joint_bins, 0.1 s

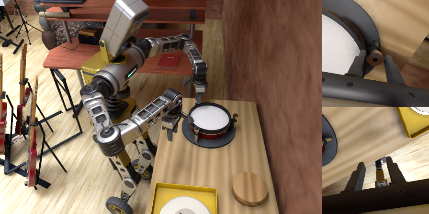R joints 95 45 -86 115 97 -95 71, 388 -156 222, 0 0 -100, -1 -100 0, 44. L joints 69 62 -77 119 -102 89 -98, 376 248 111, 0 0 -100, -44 90 0, 40. Torso joints 448. Base. Camera 691 -867 1060, -34 67 -66, 91 42 -3

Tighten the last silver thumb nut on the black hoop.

128 128 128 128 128 128 128 102 126 127 130 128 127 129 168 92 128 128 128 128
